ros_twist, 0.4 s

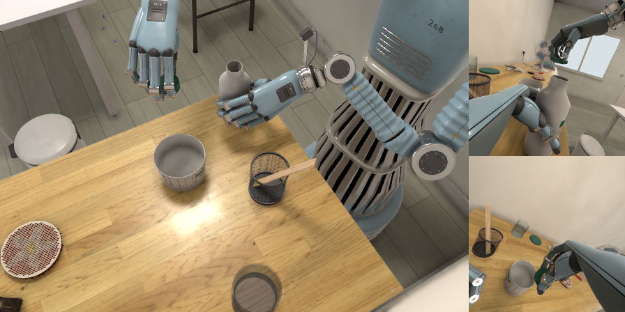R 641 -211 212, 1 0 -100, 72 70 0, 35, tips 17 64 127, 26 115 128, 6 116 128, -11 106 122, -28 109 106. L 489 -186 73, 7 -81 -58, -100 -9 0, 72, tips 16 -41 129, 25 -128 128, 6 -131 128, -11 -129 122, -27 -128 106. Camera 892 275 806, -34 -39 -86, -76 65 1

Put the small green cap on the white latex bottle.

right_twist: {linear: {x: -0.167, y: 0.024, z: 0.015}, angular: {x: 0.00, y: 0.00, z: 0.68}}
right_gripper: {position: 0.020}
right_thumb: {thumb_x: 0.000, thumb_y: 0.000, thumb_z: 0.000}
right_index: {index_x: 0.000, index_y: 0.000, index_z: 0.000}
right_middle: {middle_x: 0.000, middle_y: 0.000, middle_z: 0.000}
right_ring: {ring_x: 0.000, ring_y: 0.000, ring_z: 0.000}
right_little: {little_x: 0.000, little_y: 0.000, little_z: 0.000}
left_twist: {linear: {x: 0.000, y: 0.000, z: 0.000}, angular: {x: 0.00, y: 0.00, z: 0.00}}
left_gripper: {position: 0.057}
left_thumb: {thumb_x: 0.000, thumb_y: 0.000, thumb_z: 0.000}
left_index: {index_x: 0.000, index_y: 0.000, index_z: 0.000}
left_middle: {middle_x: 0.000, middle_y: 0.000, middle_z: 0.000}
left_ring: {ring_x: 0.000, ring_y: 0.000, ring_z: 0.000}
left_little: {little_x: 0.000, little_y: 0.000, little_z: 0.000}
